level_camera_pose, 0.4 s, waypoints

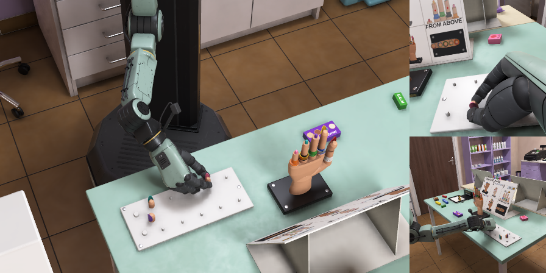R 25 1528 1023, 70 71 8, 12 0 -99, 0, tips 19 41 148, 21 69 150, 8 53 83, -13 49 74. Base. Camera 1562, 1 79 61, 100 -1 0
R506882506570571508512500401000t500500500i500500500m500500500r500500500 B500500500

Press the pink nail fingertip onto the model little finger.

R506876506570571509512500401000t502514496i502488496m500500495r500501496
